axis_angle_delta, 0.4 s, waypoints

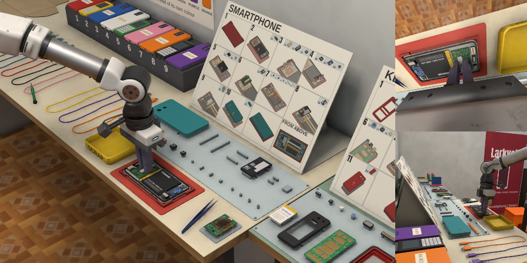R 695 -52 20, 2 -1 -100, 27 96 -1, 8. Camera -232 -897 949, 67 49 -56, 57 -82 -5

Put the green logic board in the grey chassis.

position: 0.0 0.0 0.0; gripper: 2.3
